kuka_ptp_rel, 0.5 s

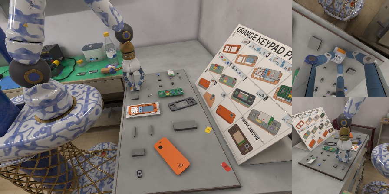R joints -29 23 -12 128 9 30 -70, 394 114 38, 0 0 -100, 17 99 0, 36, tips 0 -25 147, 23 14 147, -23 13 147. Torso joints 455. Base. Camera 373 -513 453, 8 77 -63, 97 -21 -12

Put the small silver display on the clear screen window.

PTP_REL {A1 -2.06, A2 -0.69, A3 -2.45, A4 0.01, A5 1.27, A6 0.97, A7 -1.29}
GRIP(20.6)
SET_thumb({thumb_x 0.0, thumb_y 1.1, thumb_z -0.6})
SET_middle({middle_x 1.6, middle_y 0.1, middle_z -0.7})
